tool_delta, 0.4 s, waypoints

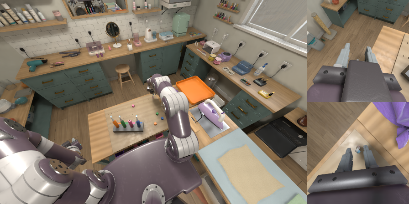R 0 766 667, 6 94 32, 98 1 -19, 32. L -509 648 157, -68 57 47, 67 22 71, 44. Base. Camera 865, 0 81 59, 100 0 0

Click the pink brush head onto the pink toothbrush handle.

R473498561503500489500 L500500500 B500500500
